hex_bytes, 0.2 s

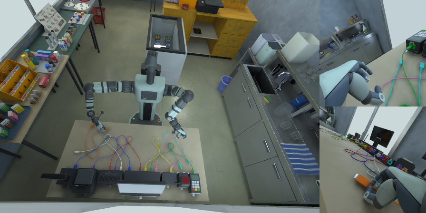R -366 1333 579, 49 86 -14, 34 -33 -88, 0, tips 17 29 90, 16 45 92, 5 36 62, -8 33 55. L 332 1202 472, -1 91 -42, -100 0 2, 22, tips 14 -16 90, 14 -63 91, 6 -36 62, -8 -34 56. Base. Camera 1336, 10 83 55, 99 -12 0

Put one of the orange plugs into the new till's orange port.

800800800800800800FFC80583F7DD8087CC7D78008007F38008017F3800800800800800800B8A800800800800800800800800800800800800800800800
